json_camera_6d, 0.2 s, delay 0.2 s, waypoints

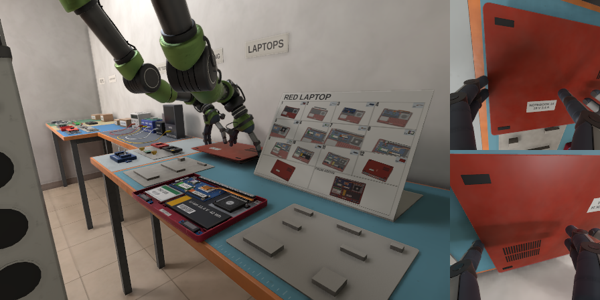R 85 -9 1006, 12 81 58, -70 -34 63, 126, tips 0 -76 144, 12 73 146, -12 73 146. L -40 -37 1157, 19 98 8, 63 -6 -77, 112, tips 0 64 145, 12 -65 146, -12 -65 146. Base. Camera 1089, -5 -97 -24
{"right": {"position": [0.085, -0.009, 1.006], "rotation": [-0.704, 0.481, -0.523, -0.699, -0.340, 0.629], "gripper": 0.126, "thumb": [0.000, -0.076, 0.144], "index": [0.012, 0.073, 0.146], "middle": [-0.012, 0.073, 0.146]}, "left": {"position": [-0.040, -0.037, 1.157], "rotation": [0.753, -0.195, 0.629, 0.631, -0.057, -0.773], "gripper": 0.112, "thumb": [0.000, 0.064, 0.145], "index": [0.012, -0.065, 0.146], "middle": [-0.012, -0.065, 0.146]}, "base": [0.000, 0.000, 0.000]}

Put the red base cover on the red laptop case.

{"right": {"position": [0.040, -0.001, 0.959], "rotation": [-0.700, 0.483, -0.526, -0.703, -0.334, 0.628], "gripper": 0.117, "thumb": [0.000, -0.067, 0.148], "index": [0.012, 0.073, 0.147], "middle": [-0.012, 0.073, 0.147]}, "left": {"position": [-0.081, -0.029, 1.107], "rotation": [0.754, -0.189, 0.629, 0.631, -0.056, -0.773], "gripper": 0.096, "thumb": [0.000, 0.064, 0.146], "index": [0.012, -0.055, 0.148], "middle": [-0.012, -0.055, 0.147]}, "base": [0.000, 0.000, 0.000]}
